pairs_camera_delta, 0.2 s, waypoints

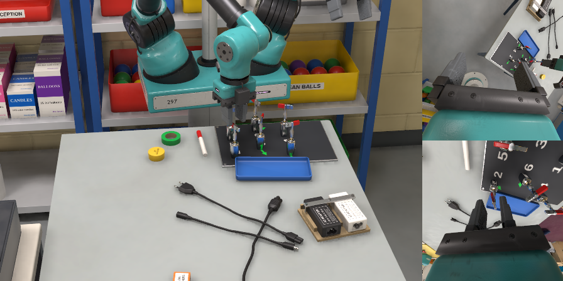R 57 -60 1757, 0 85 52, 88 -25 41, 28. L 369 -333 1858, 16 99 -6, -83 10 -54, 94. Camera 1006, 0 -85 -53

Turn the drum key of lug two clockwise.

R: position x=+2 y=+19 z=+10 rotation rx=+0.4 ry=-1.2 rz=-0.8 | L: position x=+0 y=+0 z=+0 rotation rx=+0.0 ry=+0.0 rz=+0.1
